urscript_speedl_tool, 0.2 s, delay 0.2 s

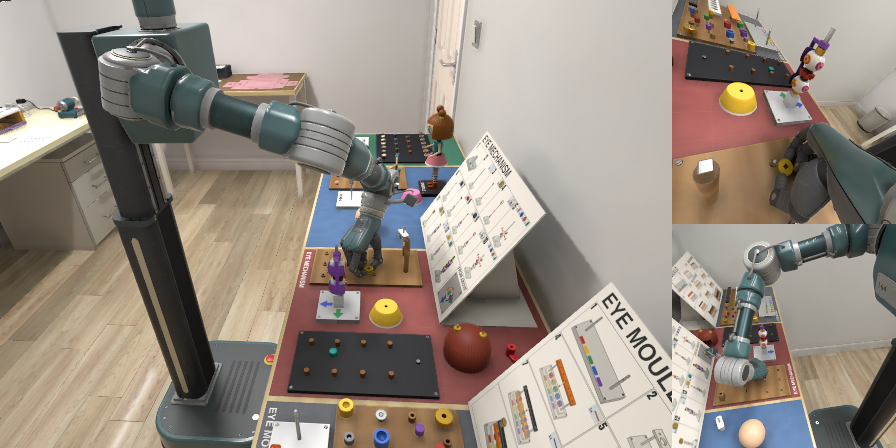R 56 620 790, 15 98 -15, -72 0 -69, 8, tips 18 30 106, 18 63 107, 6 43 71, -10 40 63, -21 39 56. Base. Camera 615, -2 52 85, 100 4 0

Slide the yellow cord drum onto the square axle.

speedl(in_tool([0.004, 0.001, -0.018, 0.00, 0.00, 0.00]), a=5)
rq_move(255)
set_thumb([0.000, 0.000, 0.001])
set_index([0.001, -0.005, -0.001])
set_middle([0.000, 0.000, -0.014])
set_ring([0.000, 0.000, -0.008])
set_little([-0.002, 0.000, -0.007])
set_base([0.000, 0.000, 0.00])
